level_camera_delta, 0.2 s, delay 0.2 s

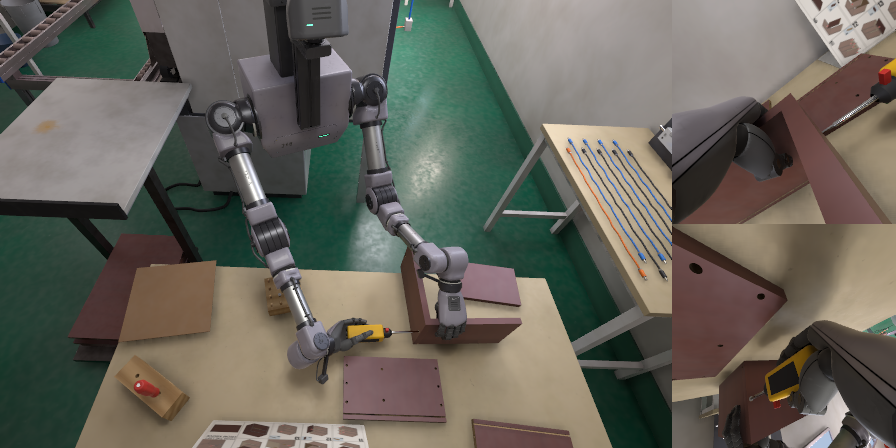R 135 1016 347, 100 -1 8, -4 79 61, 29, tips -10 26 119, 22 64 124, 5 77 125, -13 74 122, -32 66 109. L 340 987 370, 1 99 -15, -1 15 99, 11, tips 11 -35 123, 22 -61 125, 5 -61 125, -12 -62 122, -32 -64 109. Base. Camera 1855, 3 79 61, 100 -3 0

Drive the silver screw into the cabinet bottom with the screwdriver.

R511492506505500496485t530552473i498474488m500476493r501491498l500500500 L491512501499500502489t514448461i497531484m500517492r501508497l499504500 B500500500
